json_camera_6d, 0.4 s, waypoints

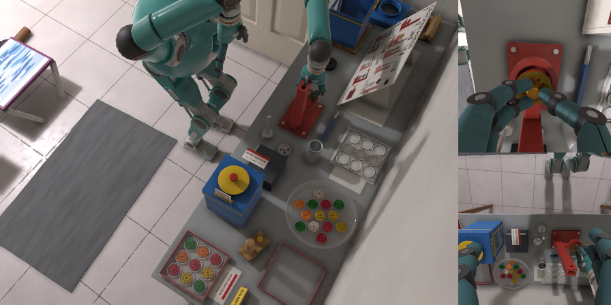R 4 -286 1244, 3 44 90, 47 -80 38, 126, tips 0 -75 146, 12 74 147, -12 74 147. L 294 -219 1558, 3 43 90, 85 46 -25, 5, tips 0 13 145, 12 -11 146, -12 -7 146. Base. Camera 1440, -2 -44 -90
{"right": {"position": [0.004, -0.286, 1.244], "rotation": [-0.883, -0.412, 0.226, 0.469, -0.799, 0.376], "gripper": 0.126, "thumb": [0.000, -0.075, 0.146], "index": [0.012, 0.074, 0.147], "middle": [-0.012, 0.074, 0.147]}, "left": {"position": [0.294, -0.219, 1.558], "rotation": [0.526, -0.772, 0.356, 0.850, 0.465, -0.248], "gripper": 0.005, "thumb": [0.000, 0.013, 0.145], "index": [0.012, -0.011, 0.146], "middle": [-0.012, -0.007, 0.146]}, "base": [0.000, 0.000, 0.000]}

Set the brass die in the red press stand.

{"right": {"position": [0.004, -0.286, 1.244], "rotation": [-0.883, -0.412, 0.226, 0.469, -0.799, 0.376], "gripper": 0.126, "thumb": [0.000, -0.075, 0.146], "index": [0.012, 0.074, 0.147], "middle": [-0.012, 0.074, 0.147]}, "left": {"position": [0.296, -0.217, 1.566], "rotation": [0.526, -0.773, 0.356, 0.850, 0.464, -0.249], "gripper": 0.000, "thumb": [0.000, 0.006, 0.142], "index": [0.012, -0.004, 0.143], "middle": [-0.012, -0.004, 0.145]}, "base": [0.000, 0.000, 0.000]}
